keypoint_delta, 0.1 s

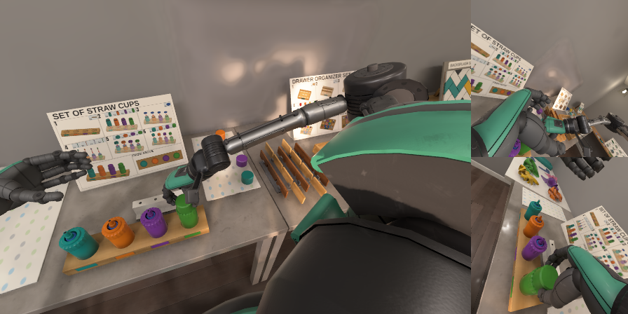R -144 473 315, 1 100 0, -98 1 21, 46, tips 15 16 125, 24 77 125, 6 77 125, -10 43 56, -22 42 51. L -309 272 239, 99 6 13, 13 -2 -99, 82, tips 15 2 124, 21 -95 125, 4 -95 125, -12 -96 122, -27 -93 108. Base. Head -44 42. Camera 613, 1 68 73, 100 -1 0

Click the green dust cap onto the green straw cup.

R500500500504500499495501501t500498500i500503500m500503500r500500500l500500500 L500500500499500505501500496t500500500i500501500m500500500r500500500l499496498 B500500500 E501500
